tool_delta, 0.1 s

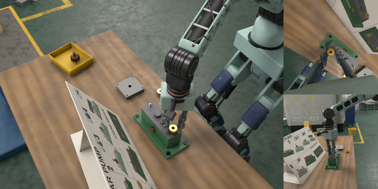R 95 734 512, 0 100 1, -100 0 6, 27. Camera 840, -1 75 67, 100 1 0

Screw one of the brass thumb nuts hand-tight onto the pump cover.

R500499498499501556473
